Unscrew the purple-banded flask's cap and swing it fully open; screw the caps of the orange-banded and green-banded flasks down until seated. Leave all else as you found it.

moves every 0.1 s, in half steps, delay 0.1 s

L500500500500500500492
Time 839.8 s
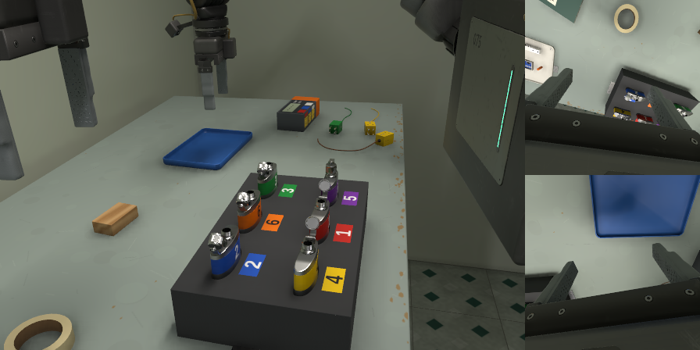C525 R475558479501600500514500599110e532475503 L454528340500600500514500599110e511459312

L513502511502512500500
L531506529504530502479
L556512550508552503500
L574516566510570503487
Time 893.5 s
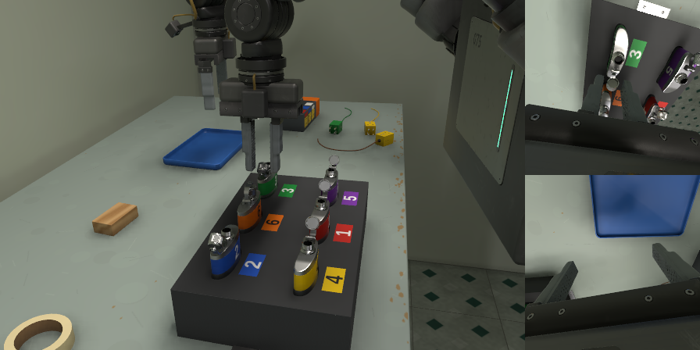C525 R475558479500600500514500599110e531475503 L498564402498600492596500473026e509465352

hold
hold
L500500500500500500488
hold
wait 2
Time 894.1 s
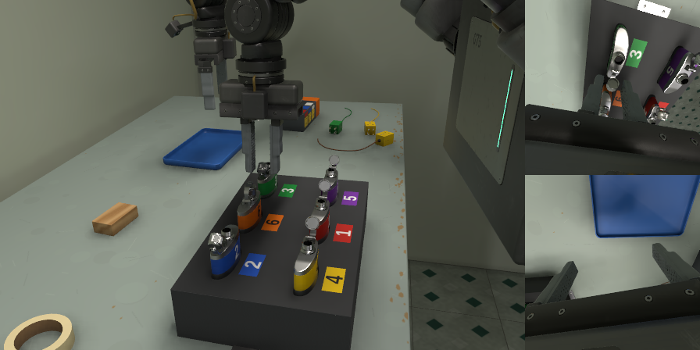C525 R475558479501600500514500599110e531475503 L498564402498600492596500473024e509465351

hold
hold
hold
Le488514497
Le479524492
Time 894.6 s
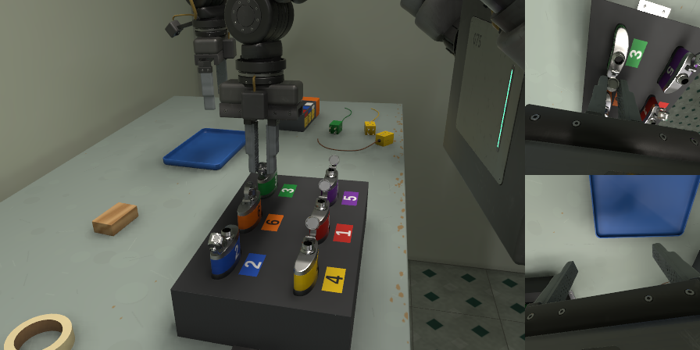C525 R475558479501600500514500599110e531475503 L498564402498600492596500473016e509465352

L500498502e479524494
L503494508e492510503
L506490513
L506492517
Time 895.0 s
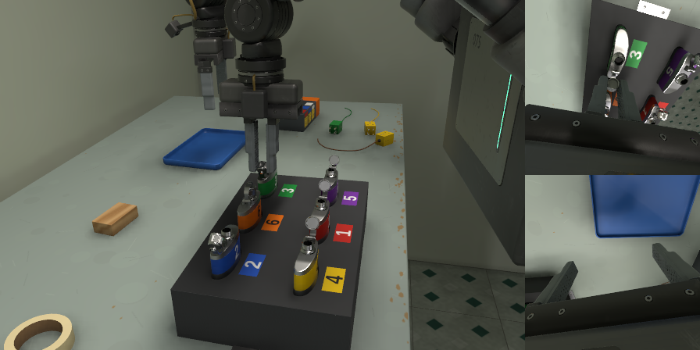C525 R475558479501600500514500599110e531475503 L498563403498600492596500473016e506468351

L506496521
L506500521
L506504519
L504508516
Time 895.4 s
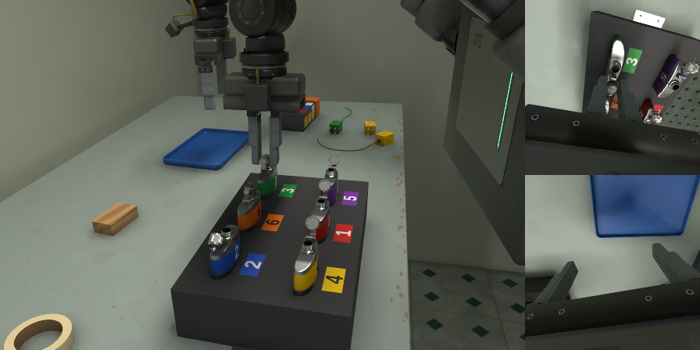C525 R475558479500600500514500599110e531475503 L499562407498600492596500473016e507468354

L503510512494500503500
L503512508483500506500
L503510508475500507500
L504508514477500507500
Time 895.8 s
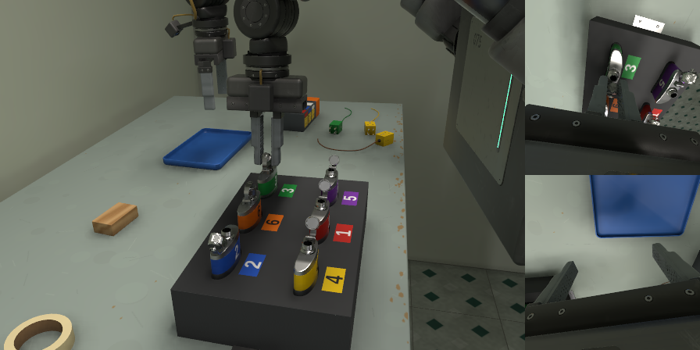C525 R475558479501600500514500599110e531475503 L500564409496599487596500473016e509469360

L506506515485522506495e524512552
L505504509492568503500e512500519
L504502504498608500494e504484485
L506500497500626500500
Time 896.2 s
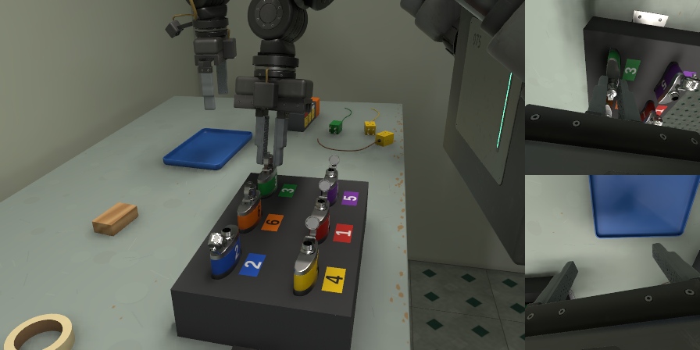C525 R475558479501600500514500599110e532475503 L501565411489597476590500455015e515471371

L506498497502606500510
L506498499500560500500
L504496502500498498505
L498492502500434500500
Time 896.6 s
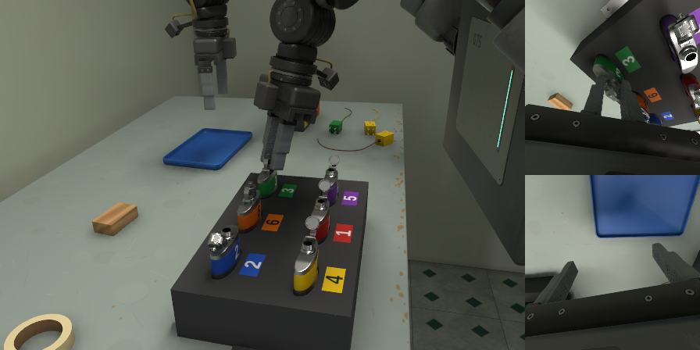C525 R475558479501600500514500599110e532475503 L501566411476597490541500409025e515466365

L496490504500392500500
L496494504500372500500e494534535
L494500503500372498500e493530527
L494502501500372500500e496520517
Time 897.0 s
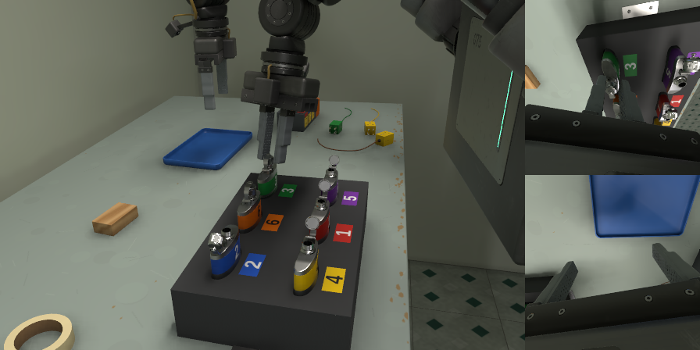C525 R475558479500600500514500599110e532475503 L501564412487597478586500449020e514470370

L494500499500370500500e486518502
L494498499500370500500e474518485
L494500497500394500496
L496502498500440500500
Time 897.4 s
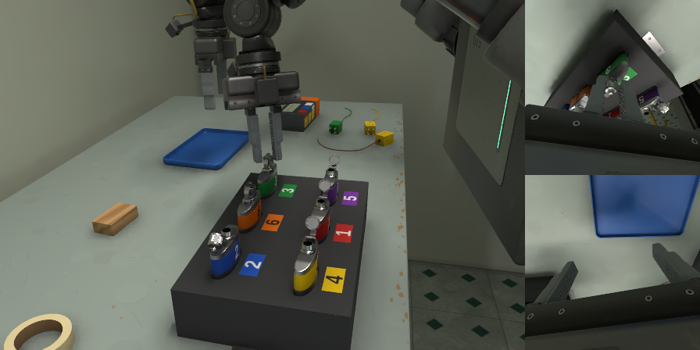C525 R475557479500600500514500599110e532475503 L500564412509597476594500535020e511474371

L502500498500500500492e504496502
L504498502500566500500e533476522
L506498501500610500495e535476526
L506500501500628500500e522484516
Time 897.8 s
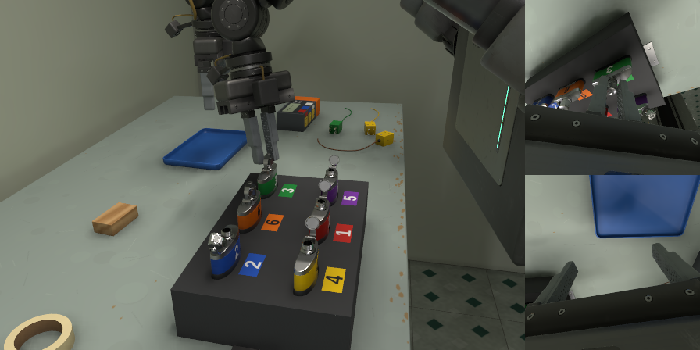C525 R475558479501600500514500599110e532475503 L500564412511597477590500543015e511475370

L506498499500630500495
L508498497500632500500e517470486
L506498497500632500500e509470473
L506498495498632500500
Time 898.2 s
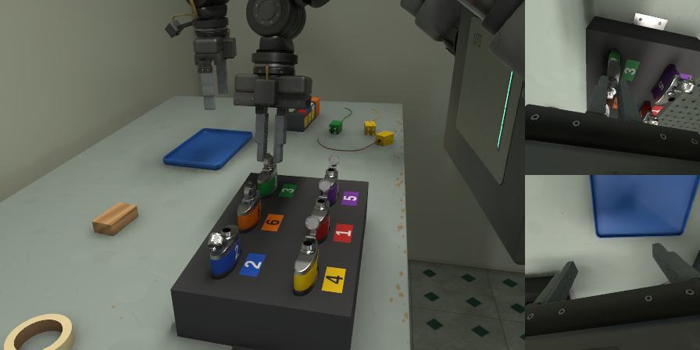C525 R475558479500600500514500599110e531475503 L501564412489597477591500458015e515470371

L506498495500608500510
L504498498500560500500
L502498500498498498505
L498500502498434498500
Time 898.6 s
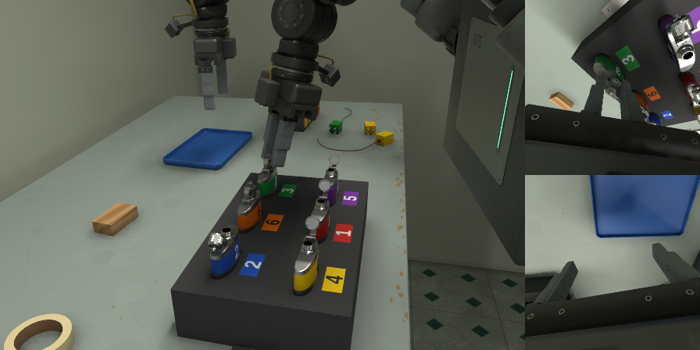C525 R475558479501600500514500599110e532475503 L502564411476597490540501409025e515465364

L496502504500390498500e498530538
L494502505500374500500
L494500503500370500500e491532529
L494500501500370500500e488526517
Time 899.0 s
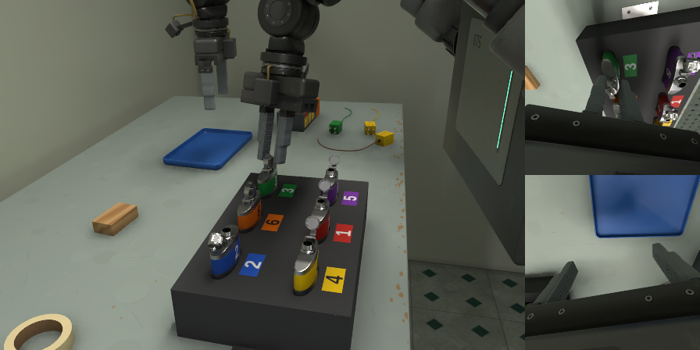C525 R475558479500600500514500599110e532475503 L501564412487597478586500448020e515470370

L494500499500372500500e484520502
L494500497500372500500e476516485
L494500497500394500496
L498498498500440500500
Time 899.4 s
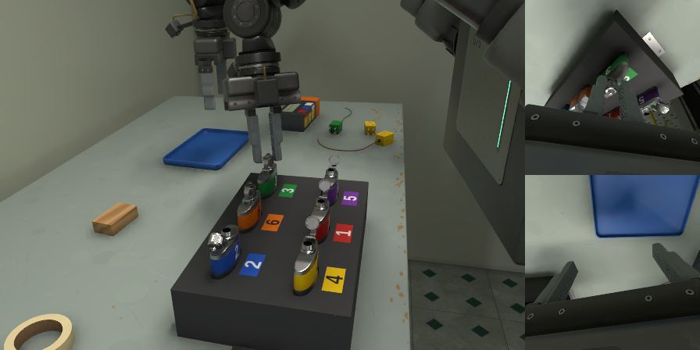C525 R475558479500600500514500599110e532475503 L500564412509597476594500535020e511475370

L502500500500502500492
L504500502500566500500
L506500501500610500495e535476526
L508500499500626500500e524482515
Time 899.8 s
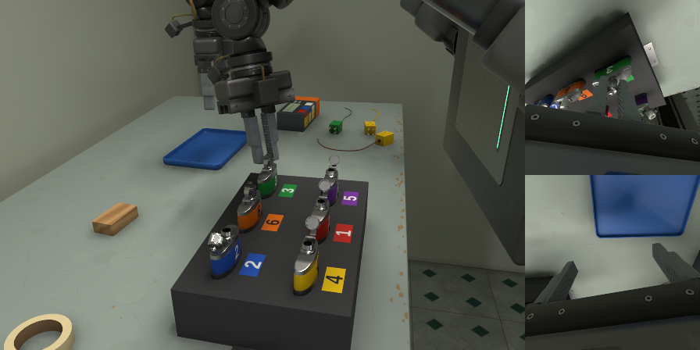C525 R475558479501600500514500599110e532475503 L500564412511597477591500542015e511475370

L508500499500630500500e518480500
L508500497500630498500e515474486
L506500495500630500500e511468475
L506500495498628500500
